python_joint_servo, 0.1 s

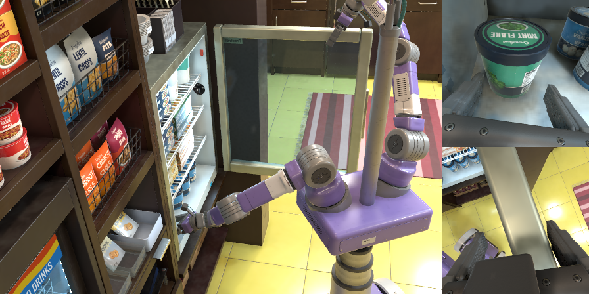R joints -5 29 21 40 -18 93 -35, 542 -143 718, 35 31 -89, 75 -66 6, 94. L joints 83 94 47 68 -20 -47 123, 429 643 34, 56 71 -42, 76 -64 -8, 92. Torso joints 247. Camera -1139 789 1437, 81 -20 -55, -28 -96 -6
right.servo_j([-0.083, 0.509, 0.367, 0.705, -0.320, 1.621, -0.616])
right.gripper.move(0.094)
left.servo_j([1.443, 1.648, 0.821, 1.191, -0.350, -0.814, 2.155])
left.gripper.move(0.092)
torso.move(0.247)

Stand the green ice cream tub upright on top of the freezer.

left.servo_j([1.401, 1.697, 0.853, 1.063, -0.379, -0.795, 2.212])
